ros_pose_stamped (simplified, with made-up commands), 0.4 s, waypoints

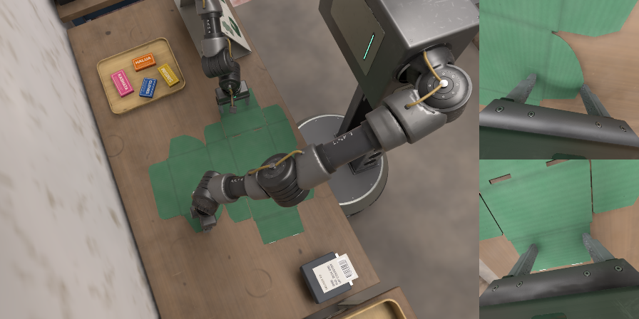R 418 -168 15, 0 -1 -100, 100 -5 0, 88. L 656 189 16, 21 -5 -98, 5 100 -4, 86. Base. Camera 557 523 1325, -6 -34 -94, -94 34 -6
right_pose: {position: {x: 0.4176, y: -0.1677, z: 0.0146}, orientation: {x: 0.723, y: 0.691, z: -0.002, w: 0.002}}
right_gripper: {position: 0.0879}
left_pose: {position: {x: 0.6565, y: 0.1895, z: 0.0158}, orientation: {x: 0.024, y: 0.994, z: -0.022, w: 0.106}}
left_gripper: {position: 0.0862}
base: {forward: 0.0000, left: 0.0000, turn_left: 0.000}

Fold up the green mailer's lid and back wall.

right_pose: {position: {x: 0.4169, y: -0.1674, z: 0.0015}, orientation: {x: 0.721, y: 0.693, z: 0.001, w: 0.000}}
right_gripper: {position: 0.0880}
left_pose: {position: {x: 0.6572, y: 0.1792, z: 0.0306}, orientation: {x: 0.023, y: 0.994, z: -0.031, w: 0.102}}
left_gripper: {position: 0.0850}
base: {forward: -0.0001, left: 0.0000, turn_left: -0.001}
